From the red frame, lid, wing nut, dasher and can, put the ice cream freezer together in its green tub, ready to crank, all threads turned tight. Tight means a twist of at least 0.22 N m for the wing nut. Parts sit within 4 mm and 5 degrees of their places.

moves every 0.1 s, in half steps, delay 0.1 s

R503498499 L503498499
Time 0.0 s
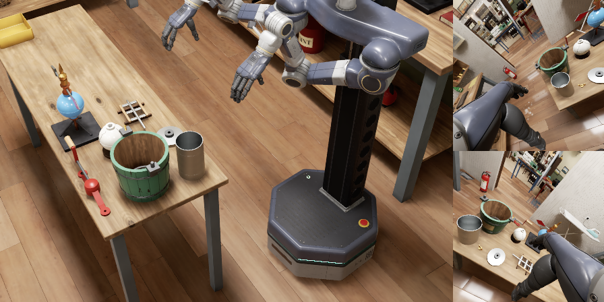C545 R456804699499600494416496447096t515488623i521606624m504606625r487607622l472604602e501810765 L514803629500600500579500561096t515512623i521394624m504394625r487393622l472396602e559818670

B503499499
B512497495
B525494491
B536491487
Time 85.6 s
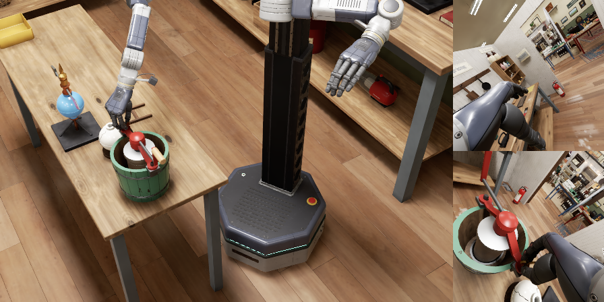C545 R405845634499600500446500416008t513532624i524553625m507557625r490543556l478542551e423767731 L572739550470588463555547569096t515512623i521394624m504394625r487393622l472396602e533708604

R501500503500602500500e548586442
R501500503500608500500
R501502503500608500500e529548404
R503502503502608501500
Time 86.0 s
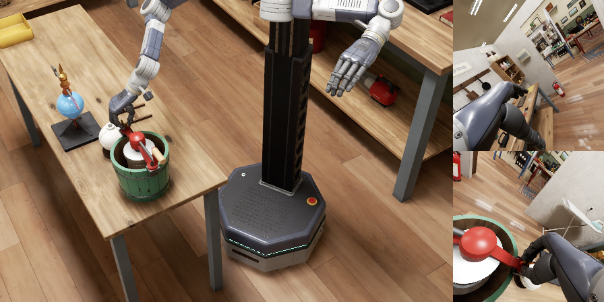C545 R404845634500600500403500475008t514532624i524553625m507556625r490543556l478542551e433786720 L572739550470588463555547569096t515512623i521394624m504394625r487393622l472396602e533708604

R503502503502608501500e514512392
R505502504500580500500t507522492
R506500502501536498500
R506500502501510498500
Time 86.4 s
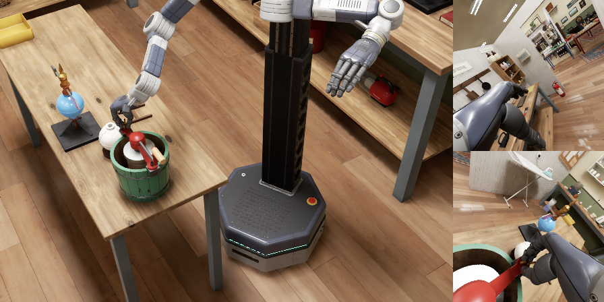C545 R404845634499600500411499545008t514532624i524553625m507557625r490543556l478542551e436790701 L572740550470588464555547569096t515512623i521394624m504394625r487393622l472396602e533709604

hold
Rt506520493i497491496
R504502501t503510497i498495498m499495497
Rt499500500i500499500m500501500
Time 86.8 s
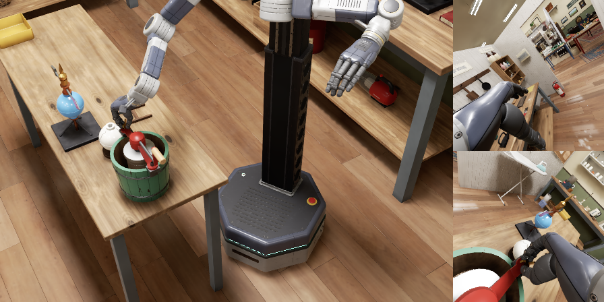C545 R404845635499600500413499549008t515532624i524554625m507557625r490543556l478542551e437790699 L572739550470588463555547569096t515512623i521394624m504394625r487393622l472396602e533708604

Rt499498500i500501500m500502500
Rt500497500i500502499m500503500
Rt500496500i500503499m500503500
Ri500503500m500503500
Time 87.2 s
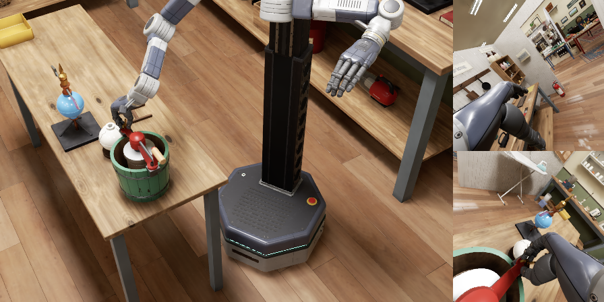C545 R405845634499600500413499549012t514530624i524556625m507559625r490543556l478542551e437790699 L572740550470588464555547569096t515512623i521394624m504394625r487393622l472396602e533708604

Rt501500500
Rt500501500
Rt500502500i500504500m500502500r500498503l501498502
Rr500497504l501498503
R503480499500490500500t501501500m500501500r500498507l501498506
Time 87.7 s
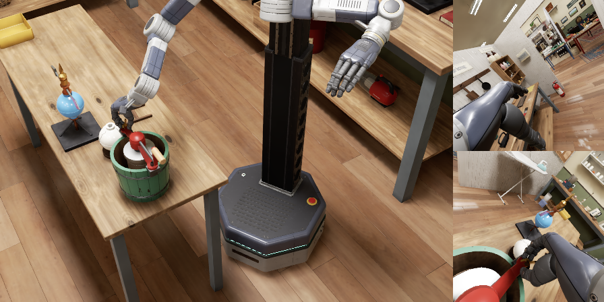C545 R405846634500600500413499549017t514529624i524560625m507562625r490543557l478541552e437790699 L572740550470588464555547569096t515512623i521394624m504394625r487393622l472396602e534708604

R503452493500474500500i499502500
R503452493500450500500r500500504e479484537
R503476499500422500500t500501500l500500502e480486569
R503494503501404498500r500500502l500500502e484484590
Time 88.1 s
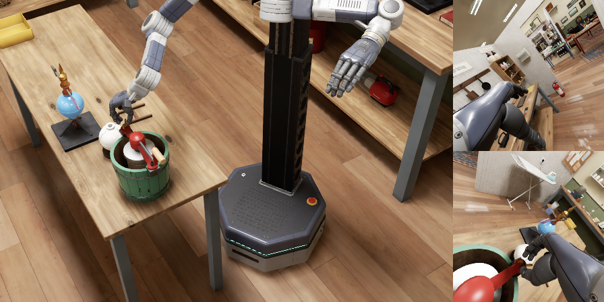C545 R405839633500600500405499530019t515530624i524563625m507564625r490540564l479539557e434788704 L572740550470588464555547569096t515512623i521394624m504394625r487393622l472396602e533708604

R505500504501398498500r500500502
R506500502500398500500e481460589
R506500502498398499500
R503498503498404499500e464426559
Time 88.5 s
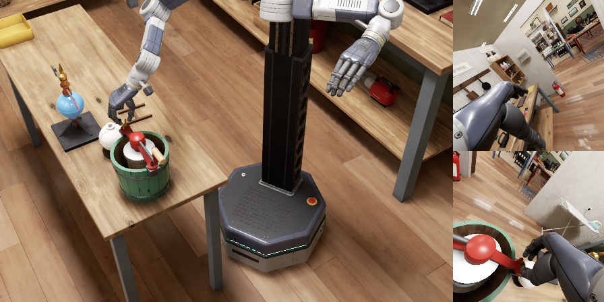C545 R406838633500600501410500457018t515530624i523563625m507564625r490540566l478539559e431783724 L572739550470588463555547569096t515512623i521394624m504394625r487393622l472396602e534708604

R503498503498412499500
R503498503501422498500
R499498502498436499500
R498496499498446499500
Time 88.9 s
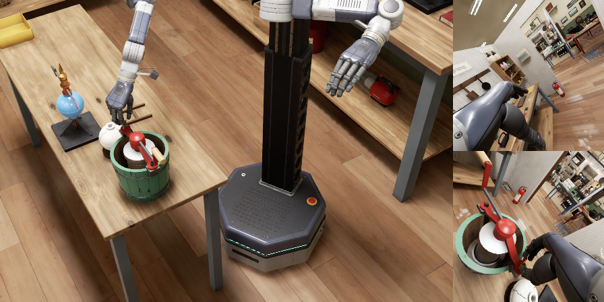C545 R407839634500600502457501410018t515530624i523563625m507564625r490540566l478539559e422765733 L572739550470588464555547569096t515512623i521394624m504394625r487393622l472396602e533708604

R499496502500452500500
R499496502500452500500
R499498502500448500500
R504498501500442500500e520566493
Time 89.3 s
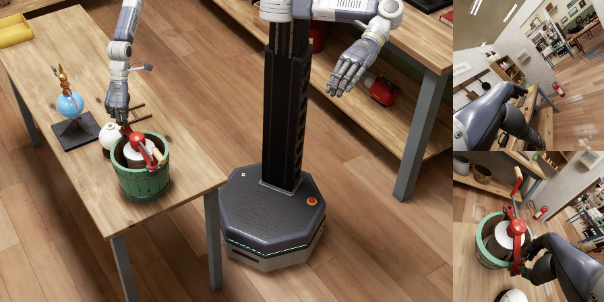C545 R406838634500600501498501400018t515530624i523563625m507564625r490540566l478539559e418756730 L572740550470588464555547569096t515512623i521394624m504394625r487393622l472396602e533708604

R506498502498438499500e522574481
R502500505498426499500
R500500504500410500500
R501498503502400501500
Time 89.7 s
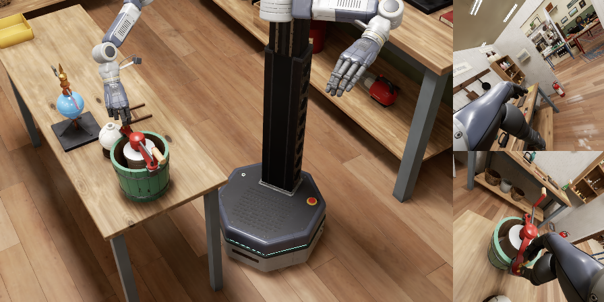C545 R406838635500600500540500409018t515530624i523563625m507564625r490540566l478539559e421766726 L572739550470588463555547569096t515512623i521394624m504394625r487393622l472396602e533708604

R501498503500398500500e482480386
R502510501500434500500
R502528501500492500500
R504530506502546501500
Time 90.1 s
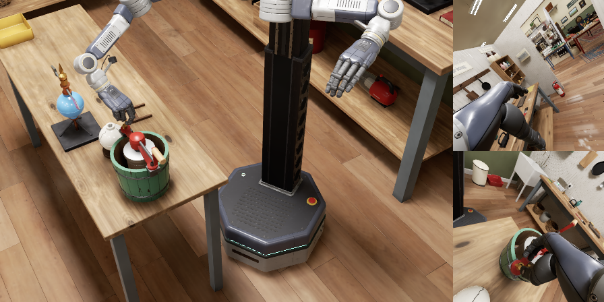C545 R406839634500600500588500452018t515530624i523563625m507564625r490540566l478539559e418764706 L572740549470588464555547569096t515512623i521394624m504394625r487393622l472396602e533708604

R504514506501584503500e514522587
R503502503499598502500e516512596
R504498500499596502500
R503498497499588502500e509490559
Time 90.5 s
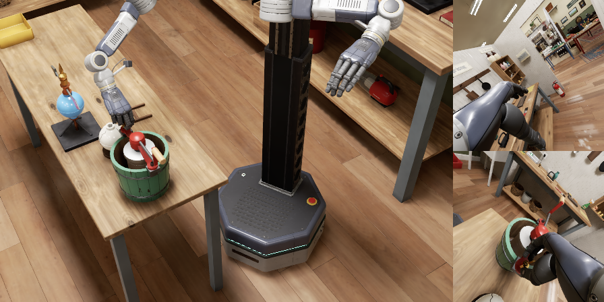C545 R406844635500600501544501410019t514530624i523563625m507564625r490540566l478539559e422769725 L572739550470588463555547569096t515512623i521394624m504394625r487393622l472396602e534708604

R504498495497576501500t502500500
R503498497498566499500e505494526
R505498498498562499500t502501500m499498500e522528521
R505498498500564500500t503502500e537556514
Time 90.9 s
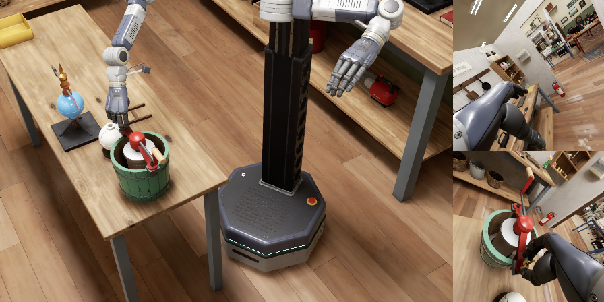C545 R406844634500600501496501400020t514529624i523563625m507564625r490540566l478539559e422767731 L572740550470588464555547569096t515512623i521394624m504394625r487393622l472396602e533708604

R505498498500570500500m500499500
R503498499499572502500
R501498496499580502500t503502500
R500498496502596501500t504502500e563584447
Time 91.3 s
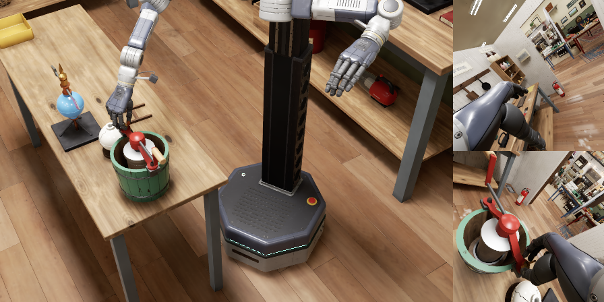C545 R406844634500600500448500414019t514529625i523563625m506563626r490540566l478539559e432780733 L572739550470588463555547569096t515512623i521394624m504394625r487393622l472396602e533708604

R501498498502608501500e549568423
R500500500501612503500t504503499
R499500502501612503500e512522397
R499500502502612501500t503503499
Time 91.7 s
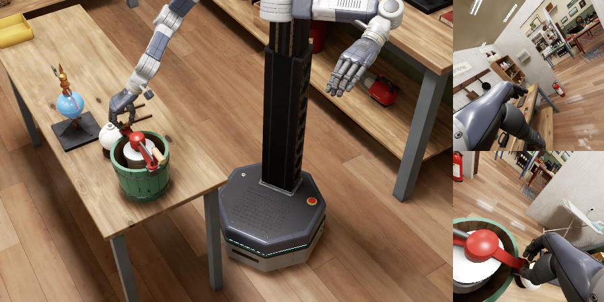C545 R405843633500600500403500474019t515529625i523563625m507563626r490540566l478539559e443795719 L572739550470588464555547569096t515512623i521394624m504394625r487393622l472396602e533709604

R497500501502610501500e490486387
R500500504500610500500
R502498505500586500500
R505498504503542499500
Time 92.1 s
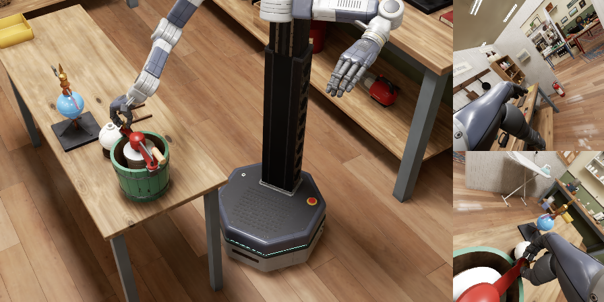C545 R404844633499600499420500560018t516531624i523563625m507563626r490540566l478539559e443793693 L572740550470588464555547569096t515512623i521394624m504394625r487393622l472396602e533708604

Rt501502500m500500499
R503500503
Rm499499499
hold
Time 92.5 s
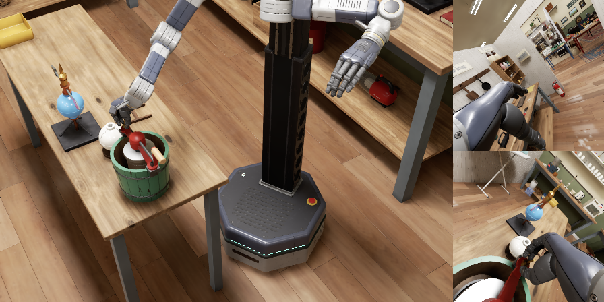C545 R405844633500600500427500568017t517532624i523563625m507564625r490540566l478539559e443793691 L572740550470588464555547569096t515512623i521394624m504394625r487393622l472396602e533708604

Rt499500500m499498500
hold
R503494503500498500500
R501478503500486500500t499499500
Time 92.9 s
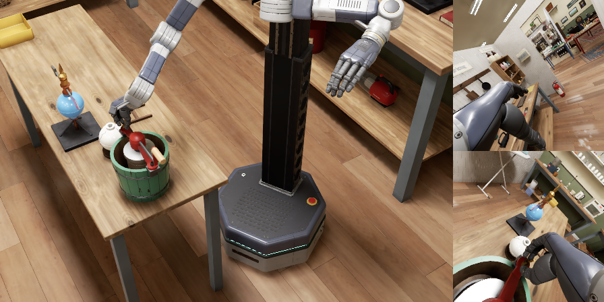C545 R405844633500600500427500568017t516532624i523563625m506564626r490540566l478539559e443793691 L572740550470588464555547569096t515512623i521394624m504394625r487393622l472396602e534708604

R502464501500466500500m500497499e485498527
R502472501500434500500e488504558
R502488501500406500500m501500500e499514585
R506498502500394500500e507514599
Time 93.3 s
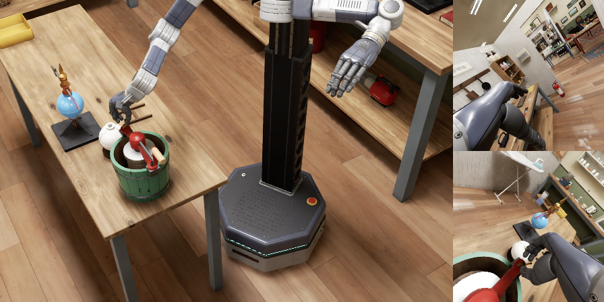C545 R405839633500600500411500545017t515531624i523563625m506562625r490540566l478539559e441793698 L572740550470588464555547569096t515512623i521394624m504394625r487393622l472396602e534708604

R506500502500392500500m500501500
R506498502500390500500e501488597
R506498502500390500500
R503500503500394500500e463448578
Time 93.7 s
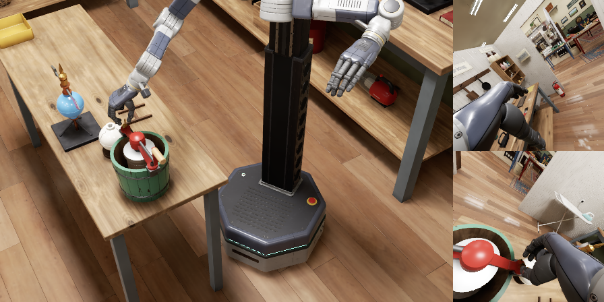C545 R406838633500600501406500466017t515531624i523563625m506563625r490540566l478539559e442794720 L572739550470588464555547569096t515512623i521394624m504394625r487393622l472396602e534708604

R503500503501400498500
R500498504499410497500
R498498506499422497500
R498498506498430499500
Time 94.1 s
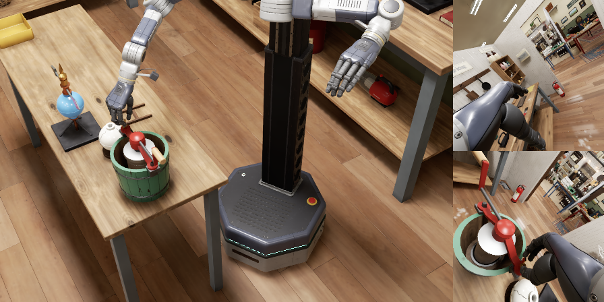C545 R407839633500600501455501411017t515531624i523563625m506563625r490540566l478539559e433781733 L572740550470588464555547569096t515512623i521394624m504394625r487393622l472396602e533708604

R499496504500432500500
R499496502500430500500
R500496500500428500500
R501498503500420500500
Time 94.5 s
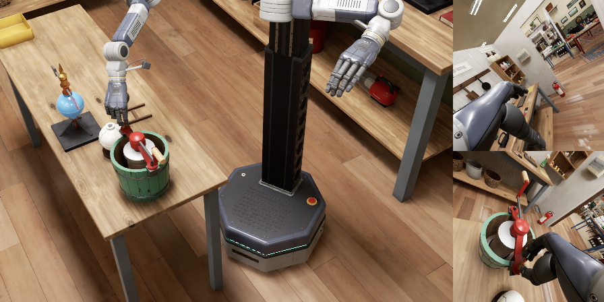C545 R406839634500600501506501400017t515531624i523563625m506563625r490540566l478539559e425771732 L572739550470588464555547569096t515512623i521394624m504394625r487393622l472396602e533708604

R500498504500406500500
R501498503499396497500e472480401
R501498503499392497500
R502506501498424499500
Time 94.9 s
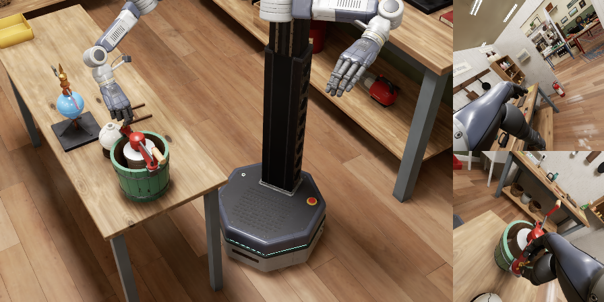C545 R406839635500600501568501426017t515531624i523563625m506563625r490540566l478539559e420769717 L572739550470588463555547569096t515512623i521394624m504394625r487393622l472396602e533709604

R504526501500482500500
R503532503501538503500e510520530
R503518503501582503500e516524581
R503502503499600502500e522522599
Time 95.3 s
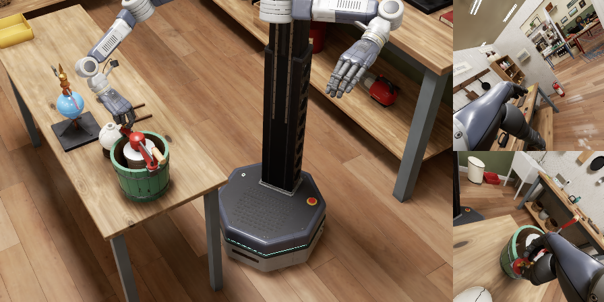C545 R406843634500600501581500441017t515531624i523563625m506563625r490540566l478539559e420770709 L572740549470588464555547569096t515512623i521394624m504394625r487393622l472396602e534708604

R504498501499598502500
R503498499500592500500t501500500m500499500
R503498497498584499500e522512549
R506498496497576501500e538536534
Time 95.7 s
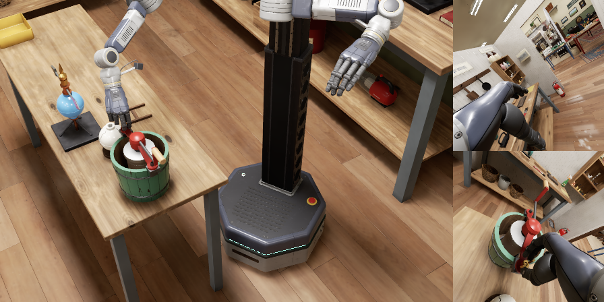C545 R406844635500600502522502402019t514530624i523563625m506565626r490540566l478539559e425773728 L572739550470588463555547569096t515512623i521394624m504394625r487393622l472396602e534708604

R505498498499574502500t502501500m500498499e548554519
R503498497500576500500
R503498497500578500500m500499500
R503498497499584502500t503502500
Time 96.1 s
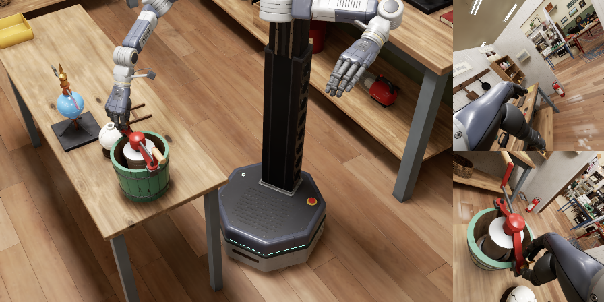C545 R406844634501600501465501406019t513529624i523563625m506563625r490540566l478539559e434783733 L572740550470588464555547569096t515512623i521394624m504394625r487393622l472396602e533709604

R501498496499596502500t504502500
R499498497499606502500e555560425
R500500500502610501500
R500500500502612501500t504503500e500512401
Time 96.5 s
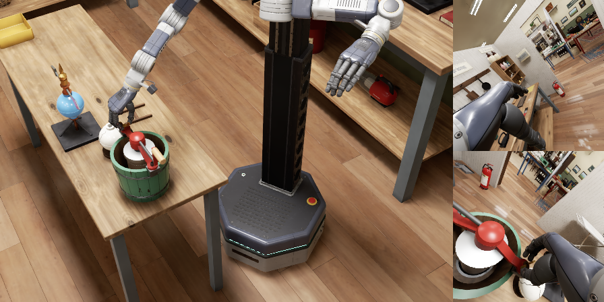C545 R405844633500600500408500460019t514529625i523563625m506563625r490540566l478539559e449799718 L572739550470588463555547569096t515512623i521394624m504394625r487393622l472396602e533709604

R500502500502612501500
R497500501502610501500e475480392
R499500502502610501500t504502499
R501498503502594501500t503502499
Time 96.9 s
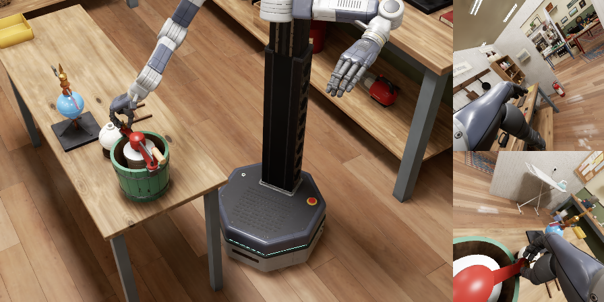C545 R405844633500600500405500531018t515530625i523563625m506563625r490540566l478539559e446797702 L572740550470588464555547569096t515512623i521394624m504394625r487393622l472396602e533708604

R504498501502552501500
hold
hold
Rm500499499
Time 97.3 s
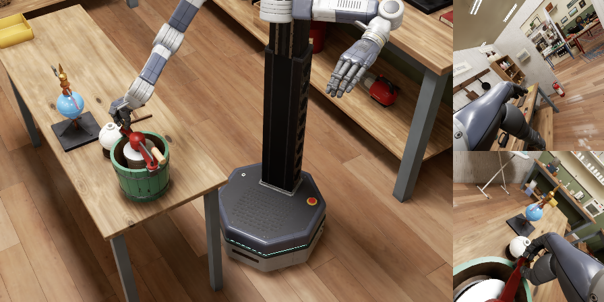C545 R404844633499600500427499568018t516531624i523563625m506564626r490540566l478539559e445794690 L572740550470588464555547569096t515512623i521394624m504394625r487393622l472396602e533708604

R503498503t501501500
Rt500501500
R501482503501488498500
R501464503501470498500e489498524
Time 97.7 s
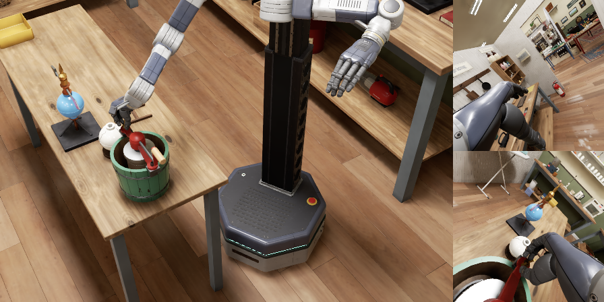C545 R404844633499600500427499568018t517531624i523563625m507564625r490540566l478539559e445794690 L572739550470588464555547569096t515512623i521394624m504394625r487393622l472396602e534708604

R504468501500440500500t499501500e492508553
R504486501500410500500t499500500e505520581
R506498502500396500500t498499500e516522596
R506500502500392500500t499499500
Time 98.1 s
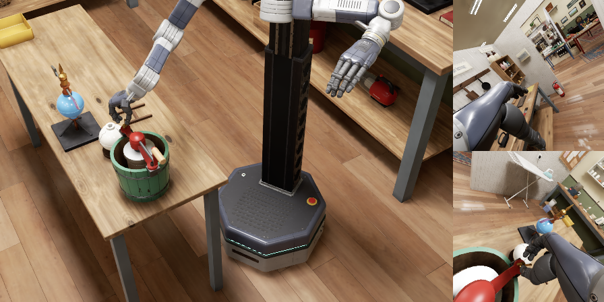C545 R405839633500600501405500531017t516532624i523563625m506563625r490540566l478539559e445796702 L572740550470588464555547569096t515512623i521394624m504394625r487393622l472396602e534709604

R506500502500390500500e515502594
R504498501500390500500
R503498503501394498500e474466578
R502500505499398497500
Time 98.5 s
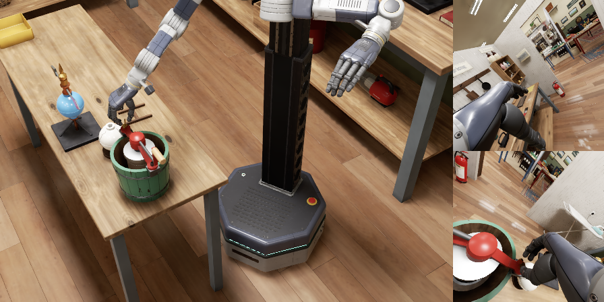C545 R406839633500600501413500451018t515531624i523563625m506563625r490540566l478539559e448797722 L572739550470588464555547569096t515512623i521394624m504394625r487393622l472396602e533708604

R502500507499404497500
R500500506500414500500
R498498506500418500500
R499498504501420498500
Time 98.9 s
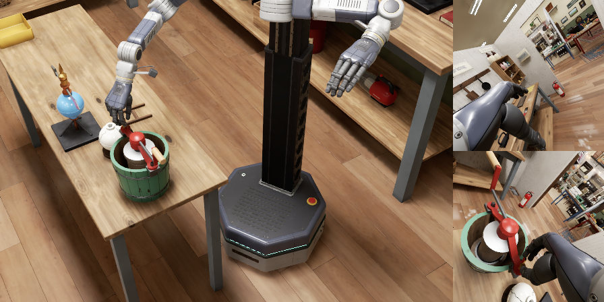C545 R406839634499600501474501403018t515531624i523563625m506563625r490540566l478539559e433782733 L572739550470588464555547569096t515512623i521394624m504394625r487393622l472396602e533708604

R499496502499420497500
R499496502499416497500
R500498504500406500500
R501496503500398500500e461468412
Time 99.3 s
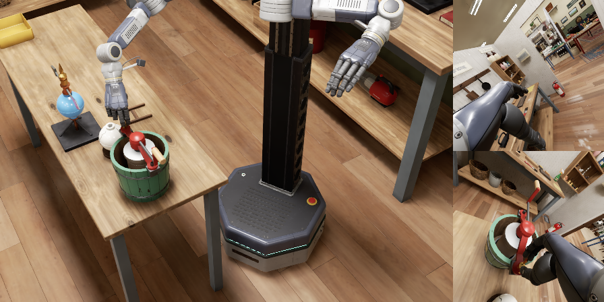C545 R406839635500600501528501404018t515531624i523563625m506563625r490540566l478539559e427777728 L572739550470588464555547569096t515512623i521394624m504394625r487393622l472396602e533708604

R499496502498394499500
R500500500498404499500
R502518501498458499500
R504532501500518500500e507512505
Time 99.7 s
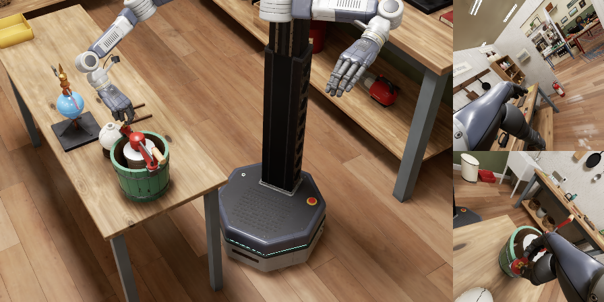C545 R405839635500600500586500449018t515531624i523563625m506563625r490540566l478539559e421770707 L572739550470588464555547569096t515512623i521394624m504394625r487393622l472396602e533708604

R504526506502566501500e516526564
R505508504501594503500e528534594
R504498501499602502500e535532593
R503498499499600502500
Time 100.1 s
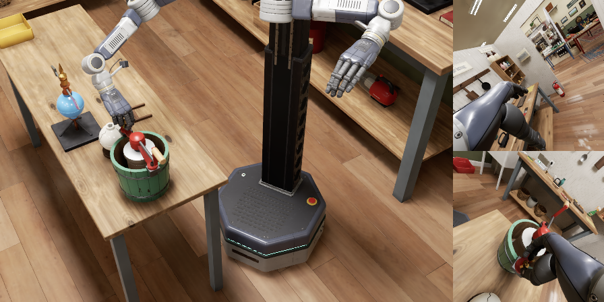C545 R406844635500600501560501420018t514530624i523563625m506564625r490540566l478539559e424775718 L572739550470588464555547569096t515512623i521394624m504394625r487393622l472396602e534708604

R503498497499592502500m500499500e543536555
R504498495497584501500m500498500
R504498495497582501500t502501500e546540520
R503498497500582500500
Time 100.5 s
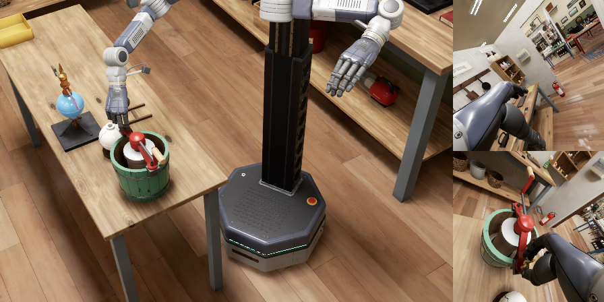C545 R406844634500600501495501400019t514529624i523563625m507564626r490540566l478539559e433782731 L572740550470588464555547569096t515512623i521394624m504394625r487393622l472396602e533709604

R503498497500584500500
R501498496499590502500t503502500
R501498496499598502500
R501498498499604502500t503503500e545546427
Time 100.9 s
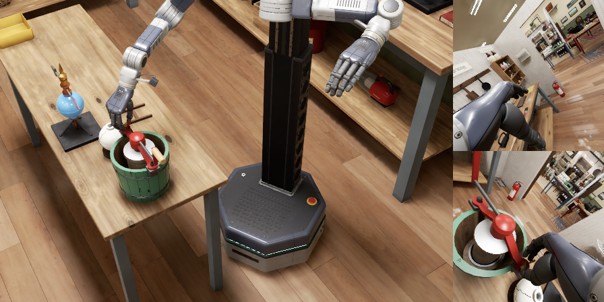C545 R406844633501600500436501423019t514529625i523563625m507563626r490540566l478539559e446795729 L572739550470588463555547569096t515512623i521394624m504394625r487393622l472396602e533708604

R500498500502608501500
R498500499502610501500t504503499e484500408
R500500500502612501500
R497500501502612501500
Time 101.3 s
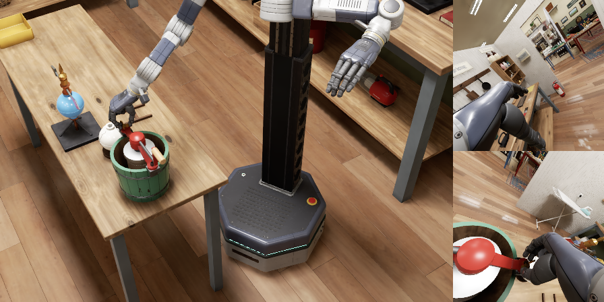C545 R405844633501600500400501503018t515530624i523563625m507563625r490540566l478539559e450800707 L572739550470588464555547569096t515512623i521394624m504394625r487393622l472396602e533708604

R499498502502610501500e471468392
R502496501502588501500
R502496501502546501500
R504498501
